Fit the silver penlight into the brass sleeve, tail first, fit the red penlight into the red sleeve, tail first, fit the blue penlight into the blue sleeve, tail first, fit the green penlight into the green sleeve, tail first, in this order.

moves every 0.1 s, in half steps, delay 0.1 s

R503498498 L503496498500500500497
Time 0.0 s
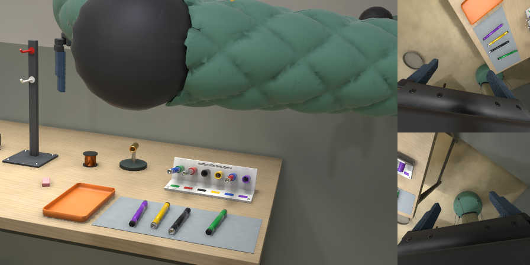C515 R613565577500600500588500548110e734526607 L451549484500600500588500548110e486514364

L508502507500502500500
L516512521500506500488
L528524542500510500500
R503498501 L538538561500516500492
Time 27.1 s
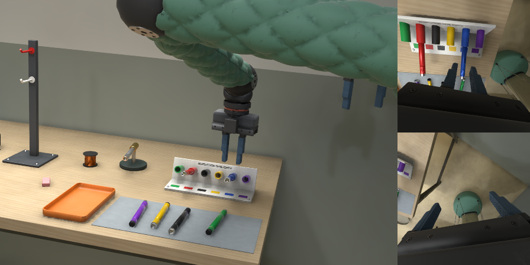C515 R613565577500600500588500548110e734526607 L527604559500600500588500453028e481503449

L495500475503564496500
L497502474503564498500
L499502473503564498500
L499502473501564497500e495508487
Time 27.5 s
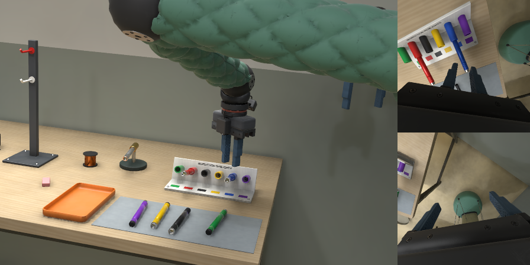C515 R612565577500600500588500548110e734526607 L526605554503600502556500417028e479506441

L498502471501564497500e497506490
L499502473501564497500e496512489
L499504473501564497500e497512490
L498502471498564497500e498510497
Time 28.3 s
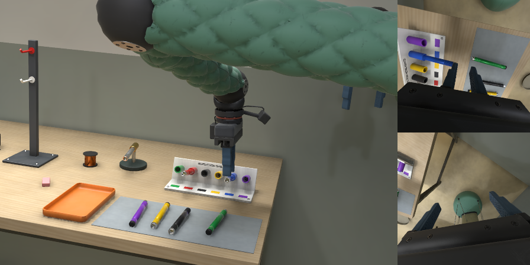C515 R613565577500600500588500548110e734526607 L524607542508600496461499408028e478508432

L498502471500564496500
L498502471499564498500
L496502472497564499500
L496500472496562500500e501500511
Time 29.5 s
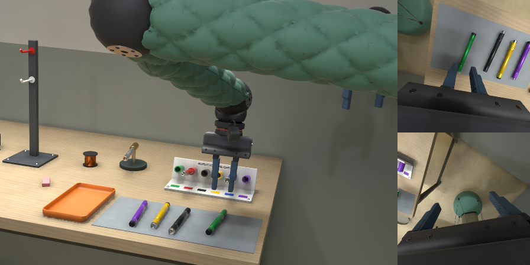C515 R613565577500600500588500548110e734526607 L520615524496599484403500526028e477510426

L499542489500510500500
L502520495
hold
L503496498
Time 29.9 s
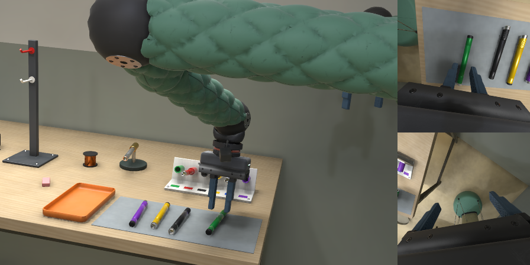C515 R613565577500600500588500548110e734526607 L519622522495599484406501534028e477513426

hold
L502500499
L501514497
L500528496498498501495
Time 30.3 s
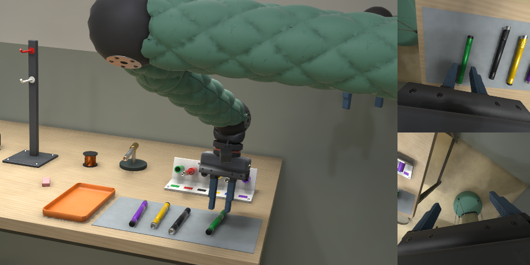C515 R613565577500600500588500548110e734526607 L519623522495599484406500534028e477514426

L502530495
L503524496501500502500
L503512496
hold
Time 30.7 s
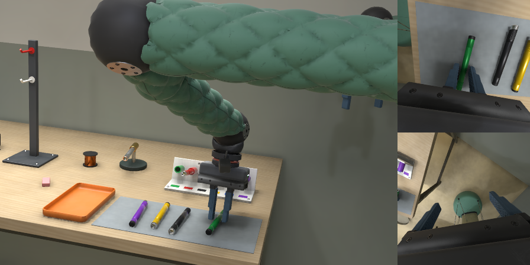C515 R613565577500600500588500548110e734526607 L519630521494598483406500533023e477516427

L502496499
L502496499500500500477
hold
hold
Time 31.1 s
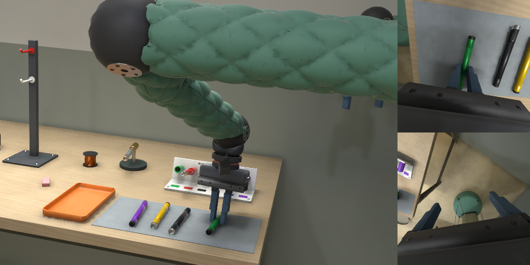C515 R613565577500600500588500548110e734526607 L519630521494598484406500533014e477516427

hold
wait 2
L502480499e501490511
L503458501500498500500
L500430504500490500500
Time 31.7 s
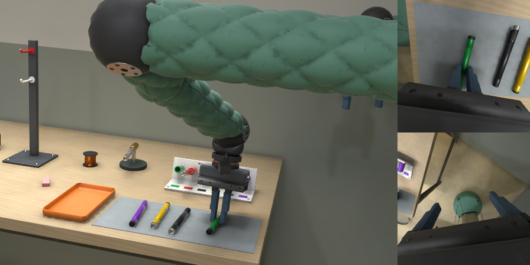C515 R613565577500600500588500548110e734526607 L519627521494598484406500533013e477514426

L495416507503478501500
L490436515503460501500e501484497
L487466521504444500500e502492512
L482486526505438502500e501502513
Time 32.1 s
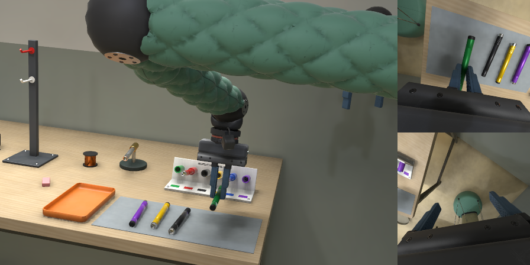C515 R613565576500600500588500548110e734526607 L517613523498599485400499510013e477510422

L482492526505436502500e501504513
L482492526505434502500
L482490526505438502500
L482490526505436502500
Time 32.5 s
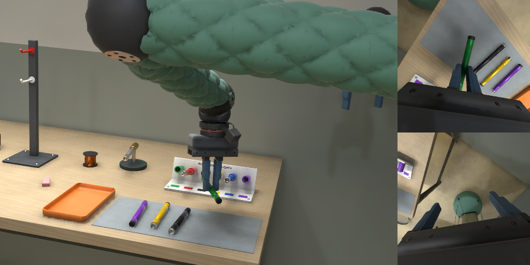C515 R612565577500600500588500548110e734526607 L512612529504599489408499461013e477511422

L484490525505436502500e501500513
L482490526505436504500e501500518
L480490525503436505500e502500524
L480492525503436505500e502498524
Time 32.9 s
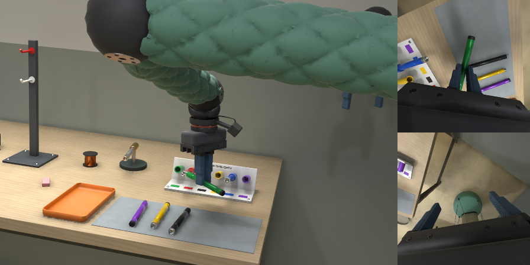C515 R613565577500600500588500548110e734526607 L508611535506600495437499422013e477510423

L481492524501438506500e502502529
L480490525501436506500e502498529
L481490524503436505500e503496530
L480490525503436505500
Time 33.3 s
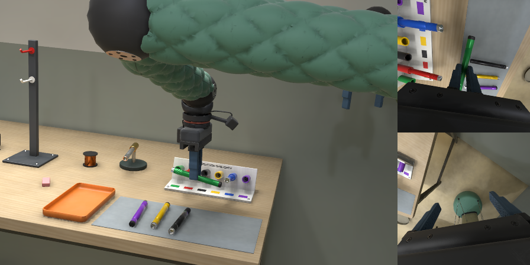C515 R613565577500600500588500548110e734526607 L503610541504600498481499402013e477509426

L480490525501436506500
L480492522498436505500
L479490523498436505500e505494543
L481490524498436505500e505496543
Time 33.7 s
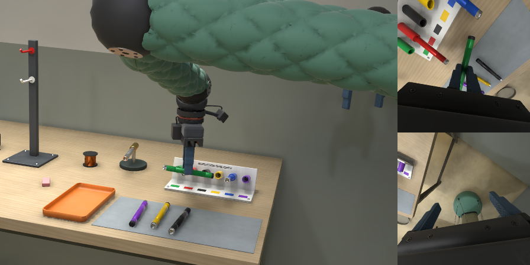C515 R613565577500600500588500548110e734526607 L498609546500600499530499405013e477508430

L481490524498436505500e506498544
L482492521496436505500e507498546
L480490522496434505500e507500546
L482490521496436505500e508500548
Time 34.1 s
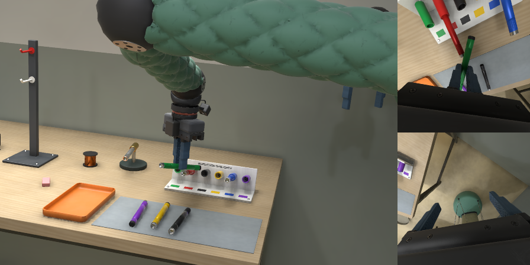C515 R613565577500600500588500548110e734526607 L493607552498600496573499431013e478507436

L481494520497438504500e508500544
L482508517497444504500e508508544
L487524514497452504500e508516548
L495530512499472503500
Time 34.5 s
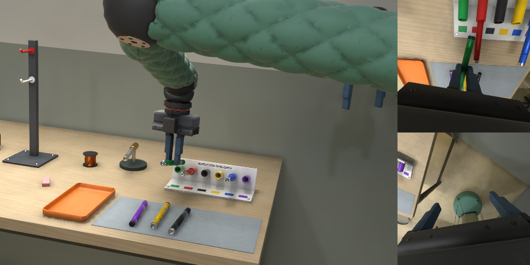C515 R613565577500600500588500548110e734526607 L489609556498600492595500469013e480507443

L501526511
L503514505500500500500
hold
hold
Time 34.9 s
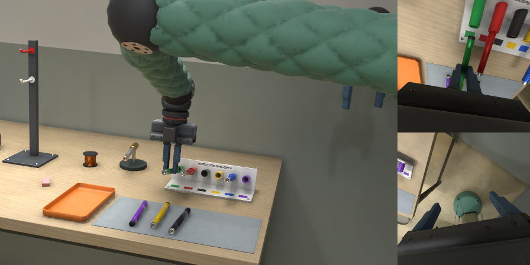C515 R613565577500600500588500548110e734526607 L488614558498600492597500477013e480509445

L503496498
hold
L505498504
L505498509
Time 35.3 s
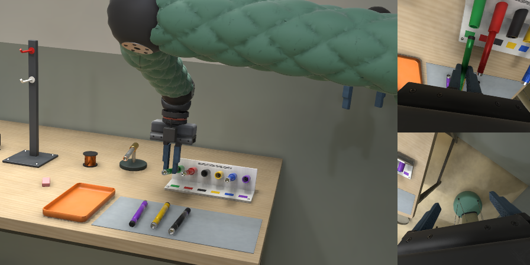C515 R613565577500600500588500548110e734526607 L488614558498600492597500477013e480509446

L505498509
L505498509
L506500510
L506500510
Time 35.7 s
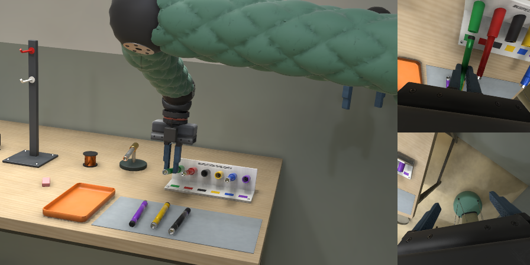C515 R613565577500600500588500548110e734526607 L488615561498600492597500477013e481510448

L505498509
L505498509
L505498509
L505498504
